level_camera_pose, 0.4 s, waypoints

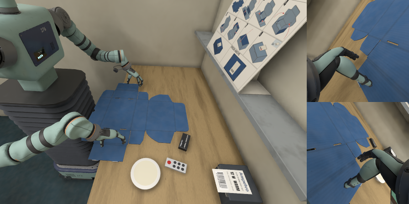R -164 563 326, 0 100 0, 97 0 26, 78, tips 13 -6 104, 18 85 105, 4 85 105. L -112 562 779, -5 100 1, -98 -6 19, 77, tips 13 7 104, 17 -81 107, 3 -85 106. Base. Camera 1405, 2 68 73, 100 -3 0
R459641331500600500597500526078t500500500i500500500m500500500 L472640445495600501402494519077t500500500i500500500m500500500 B500500500

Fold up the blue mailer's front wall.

R459641332500600500597500526079t500499500i500501500 L472640445495600501402495519078i500496499 B475460503
